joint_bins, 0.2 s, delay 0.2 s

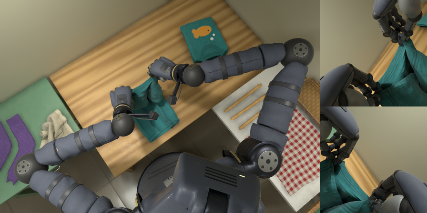R joints 110 49 -112 128 54 -49 62, 491 -88 1027, 17 6 -98, 81 56 18, 0, tips 15 52 119, 18 62 125, 3 57 124, -13 54 122, -28 56 109. L joints 82 37 -84 132 39 -85 75, 467 51 1008, 19 -1 -98, -93 31 -18, 0, tips 18 -49 120, 28 -58 126, 5 -55 125, -12 -51 122, -28 -53 109. Torso joints 694. Base. Camera 145 68 1990, 23 -12 -96, -43 -90 0

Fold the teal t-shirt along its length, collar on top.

126 123 125 118 129 134 125 0 128 128 128 128 128 128 128 128 128 128 128 128 128 128 128 126 130 127 120 129 136 123 0 128 128 128 128 128 128 128 128 128 128 128 128 128 128 128 125 128 128 128
